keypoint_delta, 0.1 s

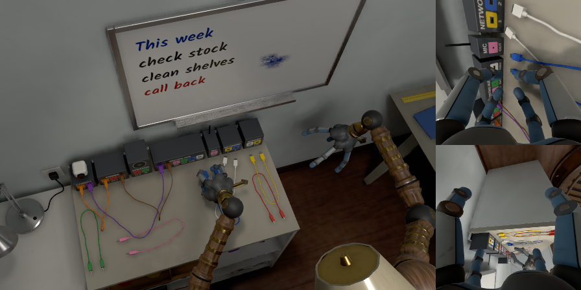R 532 1660 870, -50 86 -6, -52 -36 -77, 195, tips 0 -110 179, 109 0 179, 0 109 179, -109 0 179. L 33 1690 755, -30 61 73, 82 56 -13, 42, tips 0 31 179, 30 0 179, 0 -31 179, -31 0 179. Base. Camera 1755, 4 88 47, 100 -4 0

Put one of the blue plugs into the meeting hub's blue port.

R500500500t500500500m500500500r500500500 L496506509505503499497500501t500500500i500500500m500500500r500500500
